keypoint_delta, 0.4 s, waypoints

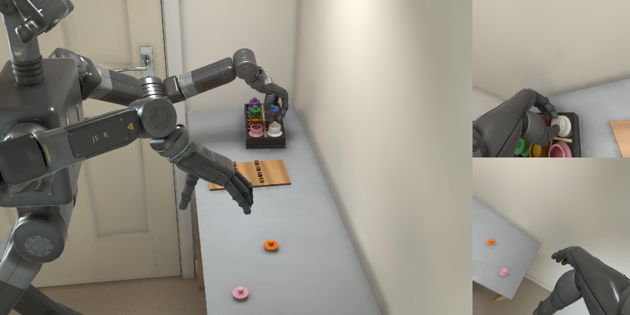R -46 691 939, 0 100 0, 100 0 7, 96, tips 15 -12 123, 21 106 124, 4 106 125, -13 107 122, -28 104 102. L 117 929 1716, -1 100 -4, -86 -3 -51, 13, tips 15 -32 124, 23 -57 124, 5 -63 125, -10 -43 56, -22 -42 51. Base. Camera 1030, 0 53 85, 100 1 0

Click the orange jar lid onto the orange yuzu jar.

R500500500 L490480353493500505508500501t500502500i500494501m501499501r500502509l500502507 B500500500
